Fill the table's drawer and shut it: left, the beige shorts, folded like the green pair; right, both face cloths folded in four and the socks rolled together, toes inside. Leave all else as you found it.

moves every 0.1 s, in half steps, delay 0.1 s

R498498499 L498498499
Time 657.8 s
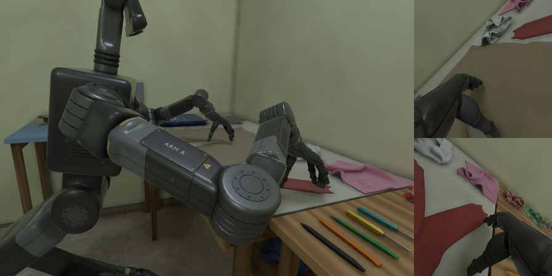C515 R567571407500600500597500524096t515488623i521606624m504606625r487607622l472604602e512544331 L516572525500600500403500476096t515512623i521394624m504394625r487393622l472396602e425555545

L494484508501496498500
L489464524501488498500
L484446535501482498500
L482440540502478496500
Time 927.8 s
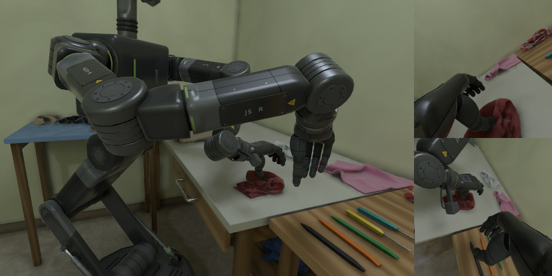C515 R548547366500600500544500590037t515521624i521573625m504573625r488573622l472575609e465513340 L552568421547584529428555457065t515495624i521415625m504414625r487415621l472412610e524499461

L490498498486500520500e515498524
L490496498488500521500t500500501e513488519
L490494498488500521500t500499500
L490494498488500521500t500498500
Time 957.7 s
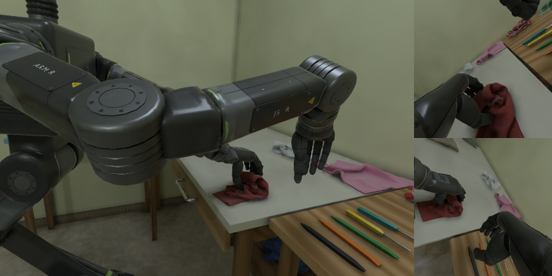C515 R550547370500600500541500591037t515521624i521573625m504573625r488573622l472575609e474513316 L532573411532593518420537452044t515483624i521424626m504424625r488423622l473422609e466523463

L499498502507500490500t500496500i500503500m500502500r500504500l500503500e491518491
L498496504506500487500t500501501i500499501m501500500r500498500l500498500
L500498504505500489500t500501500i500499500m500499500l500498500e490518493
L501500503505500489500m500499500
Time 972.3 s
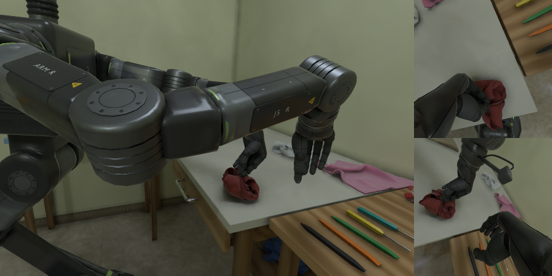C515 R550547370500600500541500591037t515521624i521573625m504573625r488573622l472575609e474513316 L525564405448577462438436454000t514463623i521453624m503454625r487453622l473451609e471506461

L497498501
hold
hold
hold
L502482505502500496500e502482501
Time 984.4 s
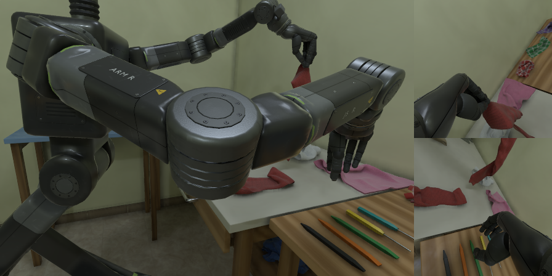C515 R571546373500600500542500591037t515521624i521573625m504573625r488573622l472575609e499514311 L581486456524597501403524507000t513457622i521454624m502452626r487453622l473451609e487472503

R491498509 L505508494500476496500
R491496509 L503508493500474496500
R491496511 L504508491500474496500
R489496510 L504508491500476496500
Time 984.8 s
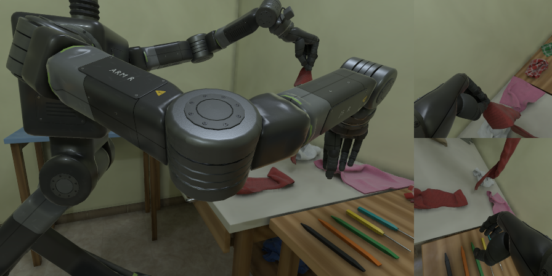C515 R569546375500600500542500591037t515521624i521573625m504573625r488573622l472575609e498515311 L583488455527596506404527490000t513457622i521454624m502452626r487453622l473451609e489472500

R490498508 L505508494500476496500
R491498509 L505510494500476496500
R491496511 L503510493500476496500
R491496511 L503510493502476496500
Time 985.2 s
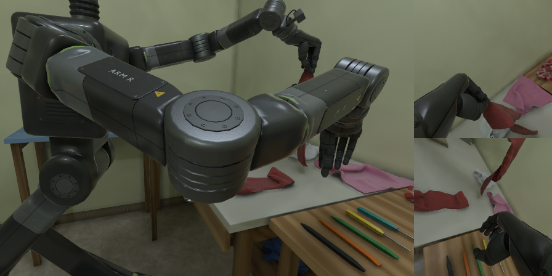C515 R568546377500600500542500591037t515521624i521573625m504573625r488573622l472575609e498515311 L584490453529595510409530473000t513457622i521454624m502452626r487453622l473451609e491472494

R489496510 L505508494502474495500
R489498510 L506508492501474494500e513492457
R491498509 L503508493500478496500e509496465
R494496508 L502502496499486497500
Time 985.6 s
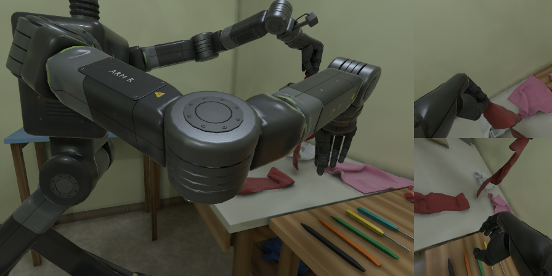C515 R566546379500600500542500591037t515521624i521573625m504573625r488573622l472575609e498515311 L586493451529594516416533457000t513457621i521454624m502452626r487453622l473451609e494471487

R496496505
hold
L497498503
hold
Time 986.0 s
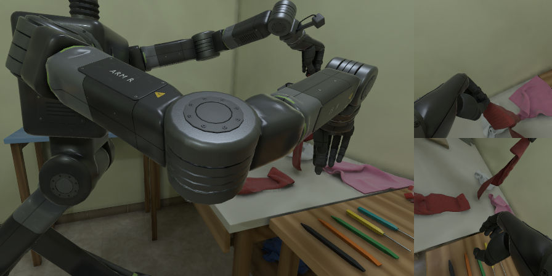C515 R565546380500600500542500591037t515521624i521573625m504573625r488573622l472575609e498515311 L587493451529594517419534452000t513457621i521454624m502453626r487453622l473451609e494471484

hold
hold
hold
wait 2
L489504510
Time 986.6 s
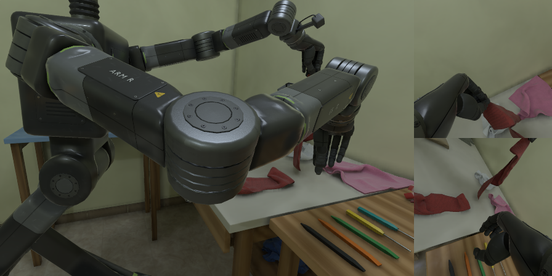C515 R565546379500600500542500591037t515521624i521573625m504573625r488573622l472575609e498515311 L587493451529594517419534452000t513457621i521454624m502453626r487453622l473451609e494471484

L480512520499500502500
L475516526
L473516525499500502500
L473516525498500504500
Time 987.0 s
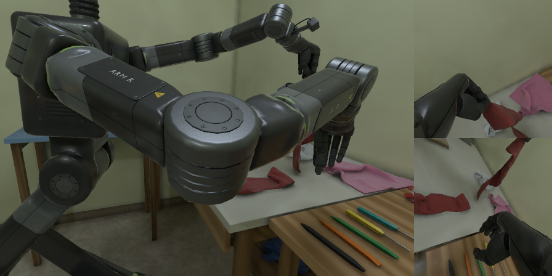C515 R565546379500600500542500591037t515521624i521573625m504573625r488573622l472575609e498515311 L584496453529594517419533452000t513457621i521454624m502453626r487453622l473451609e493473489

L474516523
L473518525
L473520525499498502500
L473522525498498504500
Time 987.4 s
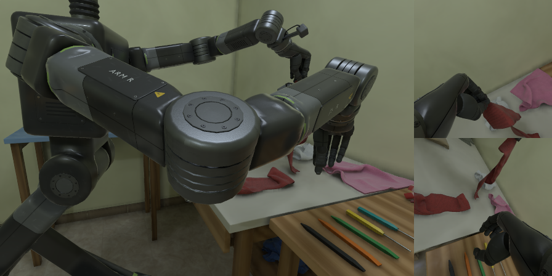C515 R565546379500600500542500591037t515521624i521573625m504573625r488573622l472575609e498515311 L579499458527595516418532452000t513457621i521454624m502453626r487453622l473451609e491475496

L473522525498500504500
L471522524e486508531
L471522524498500504500e483506532
L471524524
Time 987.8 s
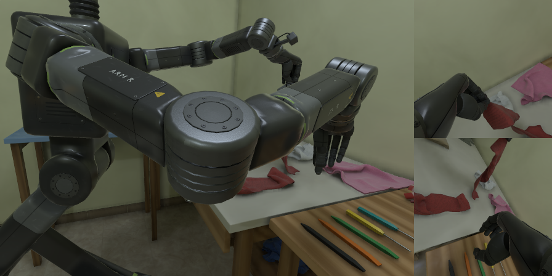C515 R565546380500600500542500591037t515521624i521573625m504573625r488573622l472575609e498515311 L573505463526595516418530451000t513457621i521454624m502453626r487453622l473451609e488477503

L471524524497500503500
L471524524
L471526524498500504500
L471528524
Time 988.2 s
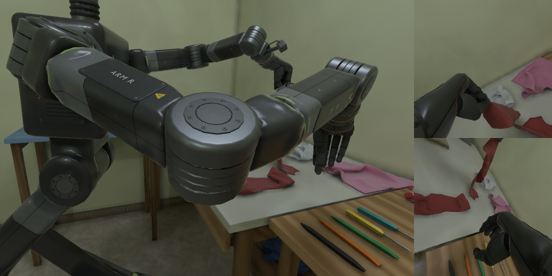C515 R565546380500600500542500591037t515521624i521573625m504573625r488573622l472575609e498515311 L568510468524596514418528451000t513457621i521454624m502453626r487453622l473451609e484480510

L470528524498500504500
L469530525498500504500
L469530525
L470532524499500502500
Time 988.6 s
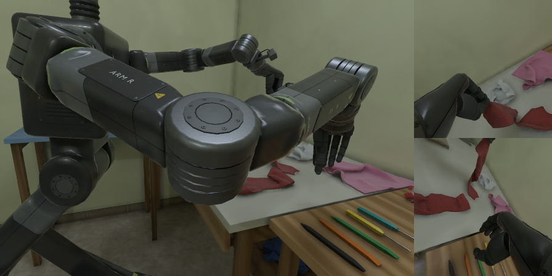C515 R565546380500600500542500591037t515521624i521573625m504573625r488573622l472575609e498515311 L562516473522597513417526451000t513457621i521454624m502453626r487453622l473451609e480483516

L470532524498500504500e478510525
L469532525498500504500
L467532525498500504500
L467536525
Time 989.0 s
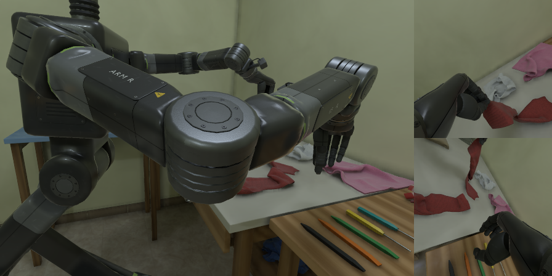C515 R565546380500600500542500591037t515521624i521573625m504573625r488573622l472575609e498515311 L555523478520597512416524450000t513457621i521454624m502453626r487453622l473451609e475486522

L467536525498500504500
L467538525
L470534524499500502500
L480520515
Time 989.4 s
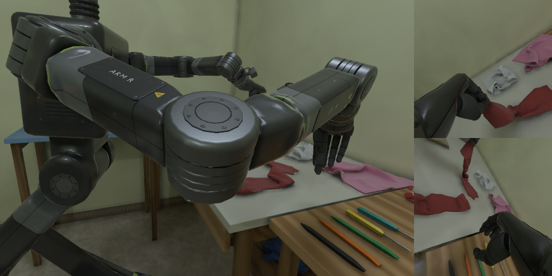C515 R565546380500600500542500591037t515521624i521573625m504573625r488573622l472575609e498515311 L549532483518598511416521450000t513457621i521454624m502453626r487453622l473451609e469490527

L491506505
hold
hold
L498498499
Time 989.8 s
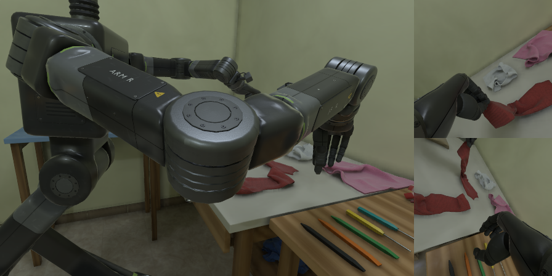C515 R565546380500600500542500591037t515521624i521573625m504573625r488573622l472575609e498515311 L546534485518598511416521450000t513457621i521454624m502453626r487453622l473451609e467491529

hold
L498498499
hold
hold
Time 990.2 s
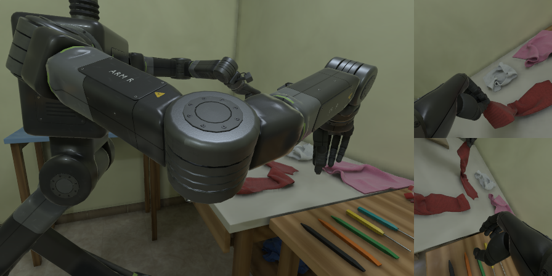C515 R565546380500600500542500591037t515521624i521573625m504573625r488573622l472575609e498515311 L546535485518598511416521450000t513457621i521454624m502453626r487453622l473451609e467491529

hold
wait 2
L489508500497492501500
L482520501496484505500
L478526501495480506500
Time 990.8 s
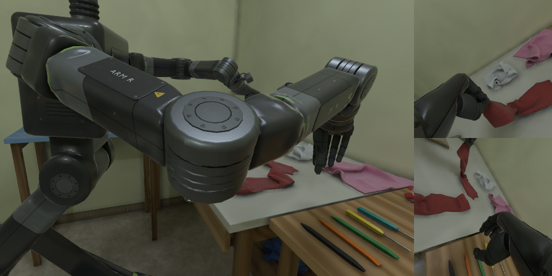C515 R565546380500600500542500591037t515521624i521573625m504573625r488573622l472575609e498515311 L545536485517598510418520447000t513457621i521454624m502453626r487453622l473451609e467492529

L477526503496478505500e510504492
L478524501496480505500
L478524501496480505500
L478526501496480505500
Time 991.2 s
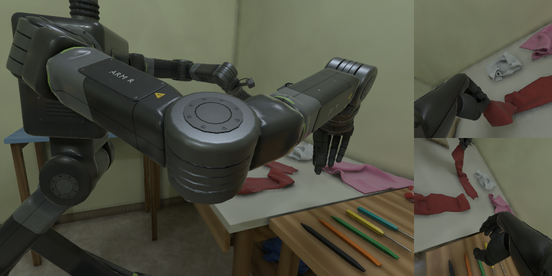C515 R565546380500600500542500591037t515521624i521573625m504573625r488573622l472575609e498515311 L541542485512599509426515435000t513456621i521454624m502453626r487453622l473451609e468493528

L478526501496480505500
L478524501495480506500
L478524499495480506500
L478526499496480505500
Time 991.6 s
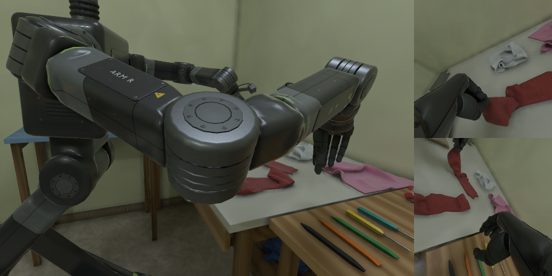C515 R565546380500600500542500591037t515521624i521573625m504573625r488573622l472575609e498515311 L536547485507600507436509424000t513456621i521454624m502453626r487453622l473451609e470496526

L478526499496480505500
L479524497494480504500
L477524496494480504500
L477524496496484505500
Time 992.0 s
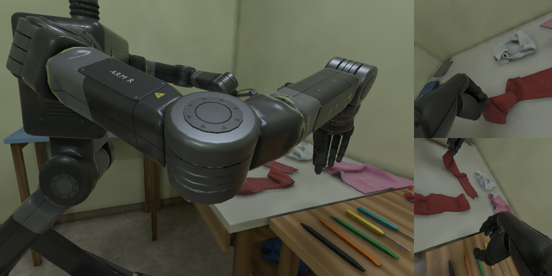C515 R565546380500600500542500591037t515521624i521573625m504573625r488573622l472575609e498515311 L532553484503600504447505415000t513456621i521454624m502453626r487453622l473451609e471499525

L478526495497486503500
L478524495497488503500
L476526494497488503500e502510496
L476526494496488500500
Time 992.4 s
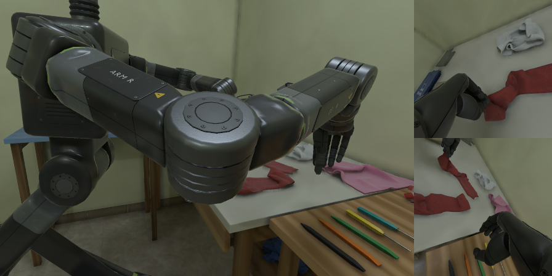C515 R565546380500600500542500591037t515521624i521573625m504573625r488573622l472575609e498515311 L528559483500600501456501410000t513456621i521454624m502453626r487453622l473451609e471503524

L478526495496488500500
L477524496497488503500
L477524496497488503500
L476526496496488500500
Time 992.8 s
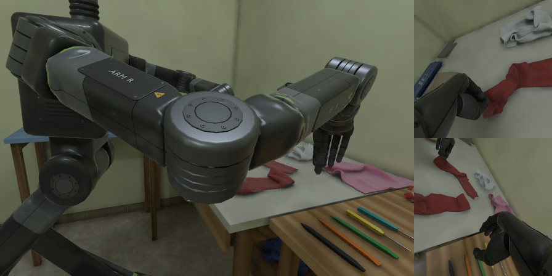C515 R565546380500600500542500591037t515521624i521573625m504573625r488573622l472575609e498515311 L524564482500600498464498407000t513456621i521454624m502453626r487453622l473451609e471506524

L476524496496490500500
L476524496497490503500
L476524494497488503500
L476526494497488501500
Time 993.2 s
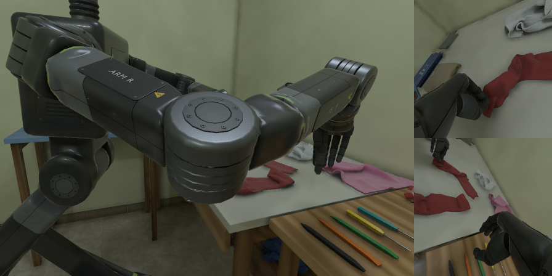C515 R565546380500600500542500591037t515521624i521573625m504573625r488573622l472575609e498515311 L519570481499600495471495404000t513456621i521454624m502452626r487453622l473451609e470509524

L478524495497490501500
L486514498497494501500
L494504499
hold
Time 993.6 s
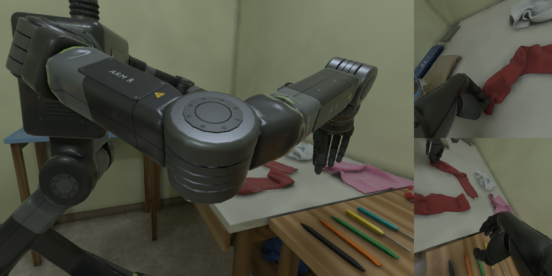C515 R565546380500600500542500591037t515521624i521573625m504573625r488573622l472575609e498515311 L516574480499600493477493403000t513455621i521454624m502452626r487453622l473451609e469513524

hold
Lm503510494
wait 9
L498496499498498499500
L499488502489498500500
L501482507481500498500
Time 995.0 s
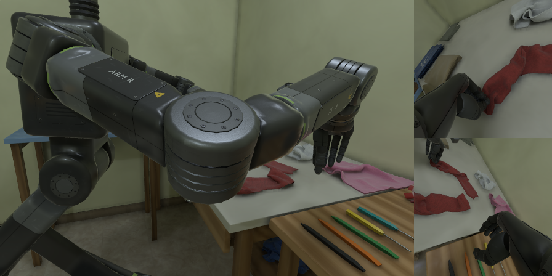C515 R565546380500600500542500591037t515521624i521573625m504573625r488573622l472575609e498515311 L515574480499600493478493403000t513455621i521454624m502452626r487453622l473451609e469513524

L502478510477500498500e472478529
L500478509477500498500
L501476507477500498500
L500478509477500498500
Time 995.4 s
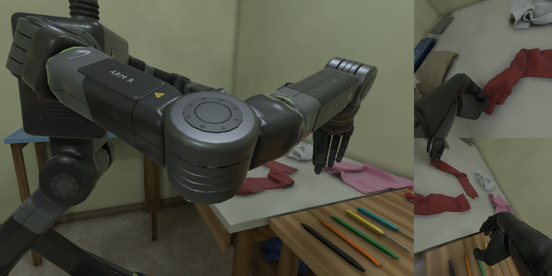C515 R565546380500600500542500591037t515521624i521573625m504573625r488573622l472575609e498515311 L516570481500598478478479405000t513454621i521455624m502451626r487453622l473451609e463509529

L500480509475500497500
L500482509475500497500
L500482509475500497500
L500482509474500499500t506480490
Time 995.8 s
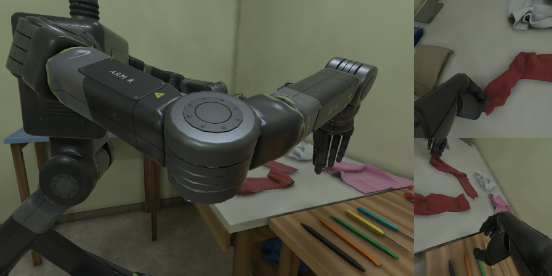C515 R565546380500600500542500591037t515521624i521573625m504573625r488573622l472575609e498515311 L517566482502592462477463410000t513454621i521455624m502451626r487453622l473451609e456507534

L500484511472502498500
L500484511470502498500
L500486511470500498500
L501486512468500499500
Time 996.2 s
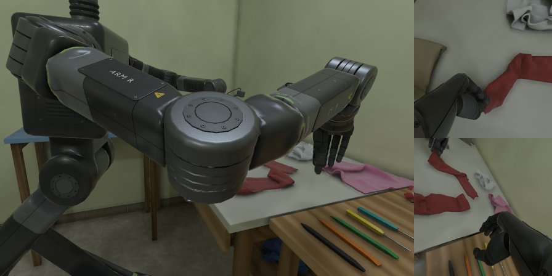C515 R565546380500600500542500591037t515521624i521573625m504573625r488573622l472575609e498515311 L517563483502583444476446419000t512454621i521455624m502451626r487453622l473451609e447505538

L501486512466500498500
L499486513469500497500
L499488513469500497500
L499490513468500499500
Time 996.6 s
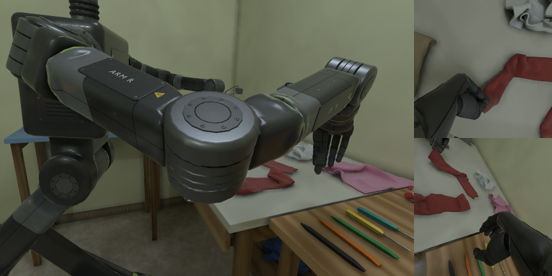C515 R565546380500600500542500591037t515521624i521573625m504573625r488573622l472575609e498515311 L517560485504568427475430434000t512454620i521455624m502451627r487453622l473451609e439504541

L501490512468500499500
L500490511469500497500
L500492511469500497500
L497494512469498497500
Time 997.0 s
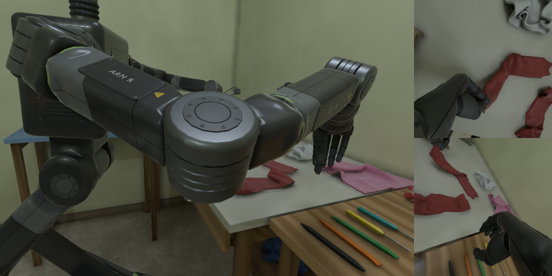C515 R565546380500600500542500591037t515521624i521573625m504573625r488573622l472575609e498515311 L518558487505549413474417451000t512453620i521455624m502451627r487453622l473451609e434504543

L498496510468498499500
L498496510466500498500
L500496511469500497500
L500498511469500497500
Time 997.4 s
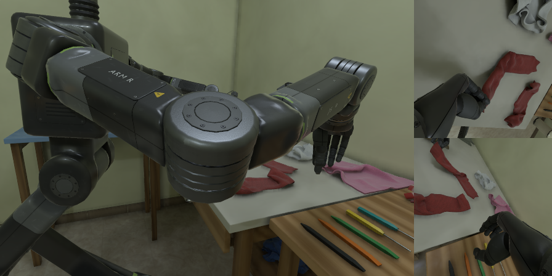C515 R565546380500600500542500591037t515521624i521573625m504573625r488573622l472575609e498515311 L518556489506527404472408472000t512453620i521455624m502451627r487453622l473451609e431505543

L499498508469500497500
L497498507468500499500e503512497
L497498507468500499500
L499498508469500497500
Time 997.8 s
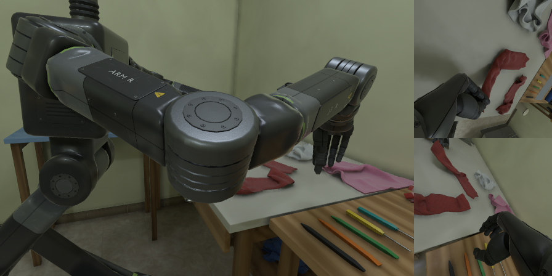C515 R565546380500600500542500591037t515521624i521573625m504573625r488573622l472575609e498515311 L518555491506505400471405494000t512453620i521455624m502450627r487453622l473451609e430508543

L497500507469500497500
L499500508469500497500
L499500508467500496500
L497500507469500497500e508540486
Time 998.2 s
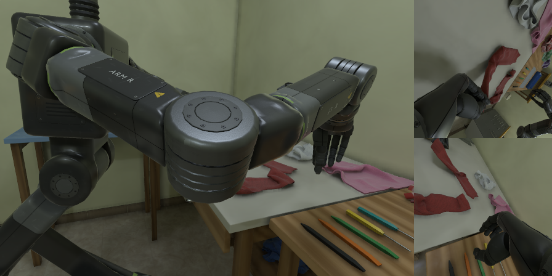C515 R565546380500600500542500591037t515521624i521573625m504573625r488573622l472575609e498515311 L518555493506482402468406515000t512453620i521455624m502450627r487453622l473451609e432512541

L497500503481500498500
hold
hold
L499498497500500500500
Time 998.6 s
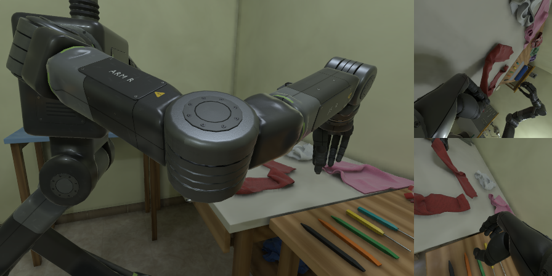C515 R565546380500600500542500591037t515521624i521573625m504573625r488573622l472575609e498515311 L517554495506468406467410529000t512453620i521455624m502450627r487453622l473451609e433518539

hold
hold
L501494494496500500500
L505492489491500500500
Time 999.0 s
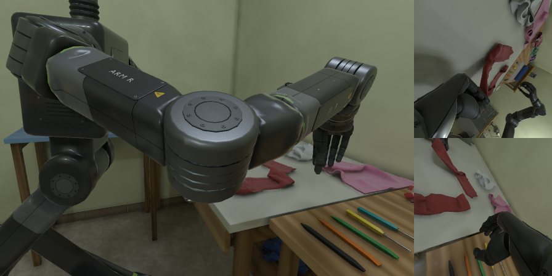C515 R565546380500600500542500591037t515521624i521573625m504573625r488573622l472575609e498515311 L518555495506467406467410529000t512453620i521455624m502450627r487453622l473451609e433518539

L511490485489500500500e509524489
L513488486489500500500e506526487
L512488483487500499500e508526486
L512488483486500498500e510524487
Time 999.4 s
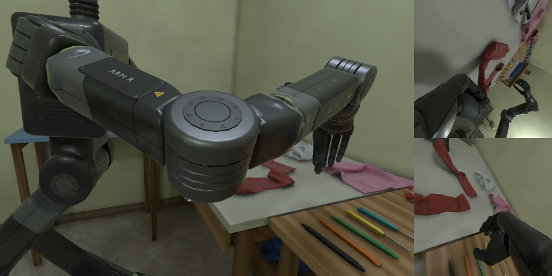C515 R565546380500600500542500591037t515521624i521573625m504573625r488573622l472575609e498515311 L520552492506460409467413536000t512453620i521455624m502450627r487453622l473451609e434522537

L512488483487500499500e510524487
L514488484487500500500e511524485
L512486483487500500500e511524485
L511488485487500499500e509522484
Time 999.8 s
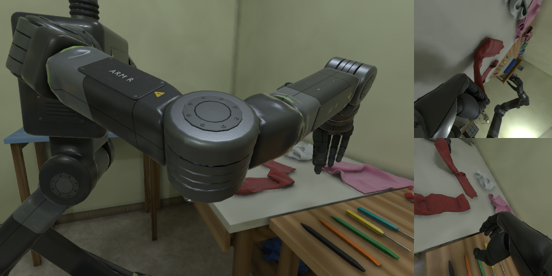C515 R565546380500600500542500591037t515521624i521573625m504573625r488573622l472575609e498515311 L523550490505451413466417544000t512453620i521455624m502450627r487453622l473451609e437527535

L511490485487500499500e509522484
L510490487490500498500e508520486
L504492491494500499500
hold
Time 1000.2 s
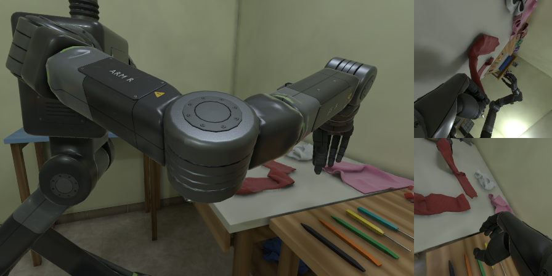C515 R565546380500600500542500591037t515521624i521573625m504573625r488573622l472575609e498515311 L525548487505445417465421551000t512453620i521455624m502450627r487453622l473451609e439531532

hold
hold
hold
L498498499513502495500
L497498501528504491500e499490506
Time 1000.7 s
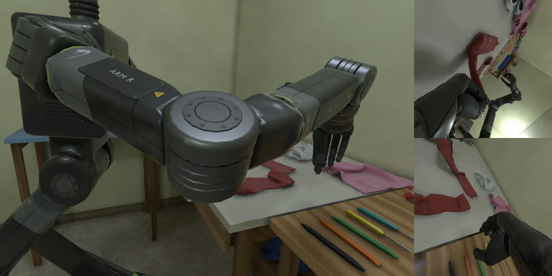C515 R565546380500600500542500591037t515521624i521573625m504573625r488573622l472575609e498515311 L525548487505444417465421551000t512453620i521455624m502450627r487453622l473451609e439531532

L496496500534506487500
L494498499534508489500
L496498500534508489500
L496500500534506489500
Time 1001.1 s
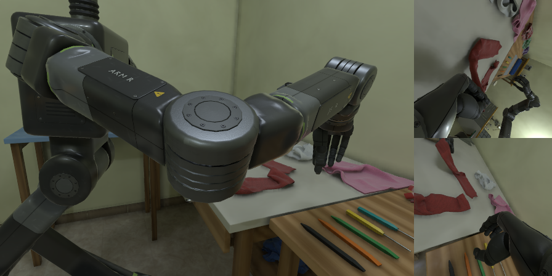C515 R565546380500600500542500591037t515521624i521573625m504573625r488573622l472575609e498515311 L524549487497466406461414533000t512453620i521455624m502450627r487453622l473451609e438528533

L495500498534506489500
L493500497534506489500
L493500497535506490500
L492502499535506490500
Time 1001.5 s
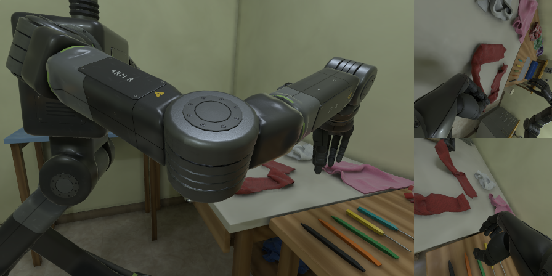C515 R565546380500600500542500591037t515521624i521573625m504573625r488573622l472575609e498515311 L523551487491489401455412514000t512453620i521455624m502450627r487453622l473451609e438523536

L493502497534508487500
L493504497534508489500
L491504496534508489500
L491504496534506489500
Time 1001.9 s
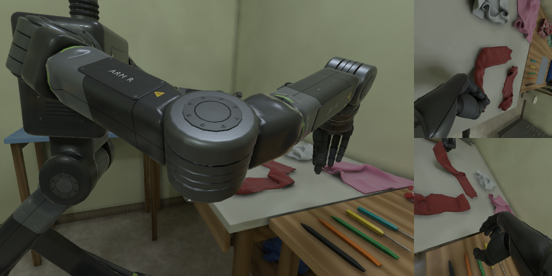C515 R565546380500600500542500591037t515521624i521573625m504573625r488573622l472575609e498515311 L522553486486515402449414494000t512453620i521455624m502450627r487453622l473451609e437518538

L489506495534506489500
L489508495534506489500
L487510494534508489500
L487512494534508489500
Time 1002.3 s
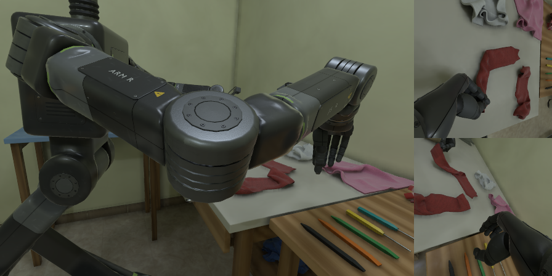C515 R565546380500600500542500591037t515521624i521573625m504573625r488573622l472575609e498515311 L520556486483539410441422477000t512453621i521455624m502450627r487453622l473451609e435514540

L485514493534506489500
L485514493534506489500
L485514493534506489500
L487514494534508489500
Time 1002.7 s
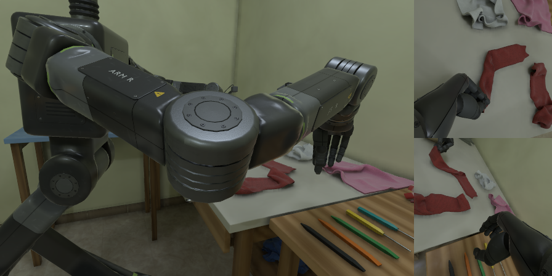C515 R565546380500600500542500591037t515521624i521573625m504573625r488573622l472575609e498515311 L517560486483561423434434463000t512454621i521455624m502450627r487453622l473451609e434512541

L488514492534508489500
L488514492534506489500
L488514492534506489500
L488512492531506490500
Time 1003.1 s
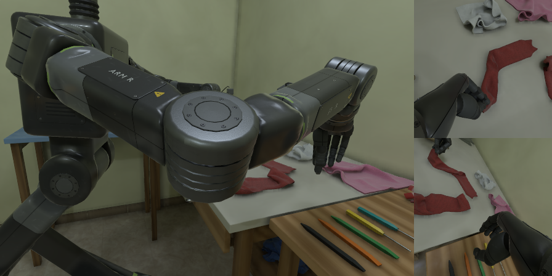C515 R565546380500600500542500591037t515521624i521573625m504573625r488573622l472575609e498515311 L515564485485579440428450452000t512454621i521455624m502450627r487453622l473451609e434512541

L488514492528506491500
L488514492528506491500
L488514492528506491500
L488514492529506489500e514508493
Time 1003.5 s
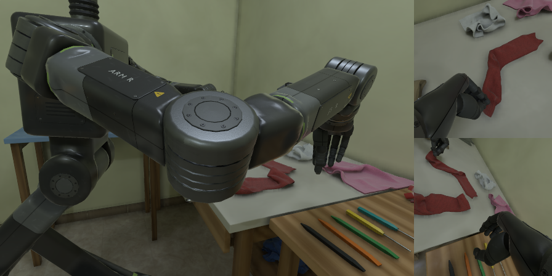C515 R565546380500600500542500591037t515521624i521573625m504573625r488573622l472575609e498515311 L513568485489590459423466446000t512454621i521455624m502450627r487453622l473451609e436513540

L488516492529506489500e517510492
L490516493530506492500
L490516493530506492500
L490514493528506491500
